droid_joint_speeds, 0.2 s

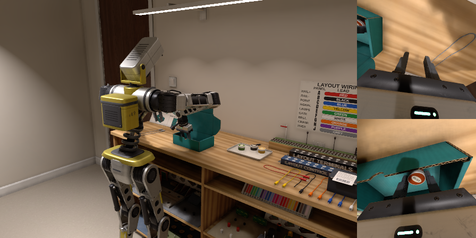R joints 86 23 -113 100 66 -67 96, 447 -73 29, 24 -4 -97, 17 98 0, 43. L joints 77 48 -81 110 77 -83 60, 449 163 136, 16 -11 -98, 4 99 -10, 40. Torso joints 472. Base. Camera -1011 -1020 647, 79 55 -26, 57 -82 -1

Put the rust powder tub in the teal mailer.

[-0.01, -0.01, 0.00, -0.02, -0.01, 0.01, 0.00, 0.47, 0.00, 0.00, 0.00, 0.00, 0.00, 0.00, 0.00, 0.64, 0.000, 0.000, 0.000, 0.00]
